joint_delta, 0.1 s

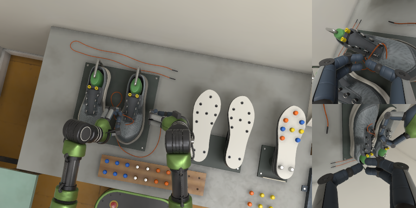R joints -14 14 98 -6 -86 -81, 621 -21 181, 31 64 -70, -33 76 55, 3, tips 0 -11 129, 12 10 131, -12 9 130. L joints 0 6 95 29 -97 6, 596 118 103, 67 -35 -66, -74 -33 -58, 3, tips 0 11 129, 12 -10 131, -12 -9 131. Torso joints 674. Base. Camera 489 -66 1452, 13 4 -99, 19 -98 -1

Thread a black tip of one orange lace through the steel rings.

R500500500500499500501t500500500i500500500m500500500 L518562420585427638500i500500499m500500499 B500500500
